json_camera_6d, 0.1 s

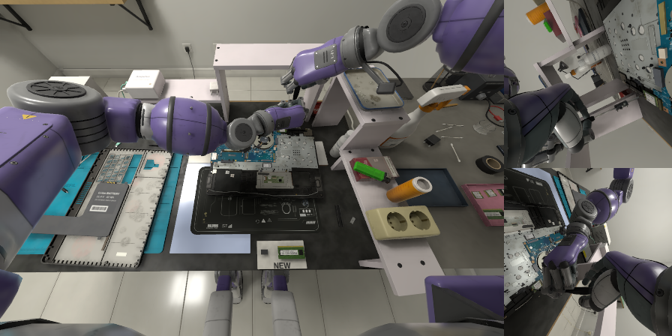R 122 -215 442, -7 -14 99, -99 13 -5, 21, tips 15 29 125, 23 65 125, 6 65 125, -10 40 66. L 125 -195 501, 29 -78 56, -96 -23 18, 0, tips 17 -38 106, 19 -56 109, 7 -45 63, -10 -43 56. Base. Head 0 63. Camera 500, 0 -46 -89
{"right": {"position": [0.122, -0.215, 0.442], "rotation": [0.122, 0.981, 0.151, -0.990, 0.130, -0.048], "gripper": 0.021, "thumb": [0.015, 0.029, 0.125], "index": [0.023, 0.065, 0.125], "middle": [0.006, 0.065, 0.125], "ring": [-0.010, 0.040, 0.066]}, "left": {"position": [0.125, -0.195, 0.501], "rotation": [0.008, 0.588, 0.809, -0.957, -0.230, 0.177], "gripper": 0.000, "thumb": [0.017, -0.038, 0.106], "index": [0.019, -0.056, 0.109], "middle": [0.007, -0.045, 0.063], "ring": [-0.010, -0.043, 0.056]}, "base": [0.000, 0.000, 0.000], "head": [-0.001, 1.099]}

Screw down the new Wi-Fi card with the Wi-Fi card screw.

{"right": {"position": [0.123, -0.215, 0.443], "rotation": [0.313, 0.935, 0.167, -0.928, 0.339, -0.157], "gripper": 0.021, "thumb": [0.015, 0.029, 0.125], "index": [0.023, 0.065, 0.125], "middle": [0.006, 0.064, 0.125], "ring": [-0.010, 0.040, 0.066]}, "left": {"position": [0.125, -0.194, 0.503], "rotation": [0.006, 0.589, 0.808, -0.957, -0.231, 0.176], "gripper": 0.000, "thumb": [0.021, -0.064, 0.085], "index": [0.026, -0.028, 0.082], "middle": [0.007, -0.044, 0.063], "ring": [-0.011, -0.042, 0.056]}, "base": [0.000, 0.000, 0.000], "head": [-0.002, 1.097]}
